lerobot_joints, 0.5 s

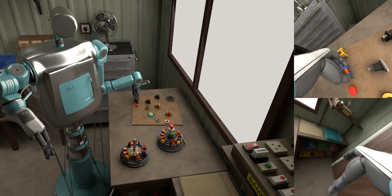R joints 59 65 -20 115 69 -99 31, 451 -375 437, 0 0 -100, 100 0 0, 96, tips 15 -12 123, 21 106 124, 4 106 125. L joints -11 -1 55 115 -12 -108 92, 115 516 44, 22 -13 -97, 83 -49 26, 30, tips 15 -24 124, 24 -69 125, 6 -69 125. Torso joints 408. Base. Camera 1038 -567 960, -51 67 -54, 79 62 2
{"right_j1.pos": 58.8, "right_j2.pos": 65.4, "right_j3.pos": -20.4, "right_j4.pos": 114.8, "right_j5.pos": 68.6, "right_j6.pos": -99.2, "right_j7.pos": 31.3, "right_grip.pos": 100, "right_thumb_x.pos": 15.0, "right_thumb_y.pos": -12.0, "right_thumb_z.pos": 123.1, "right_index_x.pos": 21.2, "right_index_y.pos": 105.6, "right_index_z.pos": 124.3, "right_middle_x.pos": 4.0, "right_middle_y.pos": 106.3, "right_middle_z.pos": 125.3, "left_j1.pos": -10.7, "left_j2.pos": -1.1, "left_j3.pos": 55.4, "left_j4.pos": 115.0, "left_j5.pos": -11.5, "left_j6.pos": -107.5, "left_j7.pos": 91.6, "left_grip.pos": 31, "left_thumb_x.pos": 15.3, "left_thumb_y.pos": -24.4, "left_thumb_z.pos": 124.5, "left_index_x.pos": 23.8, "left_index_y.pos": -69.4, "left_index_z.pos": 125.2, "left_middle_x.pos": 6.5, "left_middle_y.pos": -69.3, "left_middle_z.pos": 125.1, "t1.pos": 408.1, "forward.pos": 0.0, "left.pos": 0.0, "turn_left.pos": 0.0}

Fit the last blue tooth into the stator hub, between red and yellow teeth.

{"right_j1.pos": 58.8, "right_j2.pos": 65.5, "right_j3.pos": -20.3, "right_j4.pos": 114.8, "right_j5.pos": 68.7, "right_j6.pos": -99.2, "right_j7.pos": 31.3, "right_grip.pos": 100, "right_thumb_x.pos": 15.0, "right_thumb_y.pos": -12.0, "right_thumb_z.pos": 123.1, "right_index_x.pos": 21.2, "right_index_y.pos": 105.6, "right_index_z.pos": 124.3, "right_middle_x.pos": 4.0, "right_middle_y.pos": 106.3, "right_middle_z.pos": 125.3, "left_j1.pos": -13.2, "left_j2.pos": -0.9, "left_j3.pos": 49.8, "left_j4.pos": 125.2, "left_j5.pos": -10.9, "left_j6.pos": -113.2, "left_j7.pos": 85.7, "left_grip.pos": 15, "left_thumb_x.pos": 16.3, "left_thumb_y.pos": -40.9, "left_thumb_z.pos": 120.3, "left_index_x.pos": 22.8, "left_index_y.pos": -61.4, "left_index_z.pos": 123.1, "left_middle_x.pos": 5.5, "left_middle_y.pos": -61.3, "left_middle_z.pos": 122.9, "t1.pos": 408.1, "forward.pos": -0.1, "left.pos": 0.1, "turn_left.pos": 0.0}
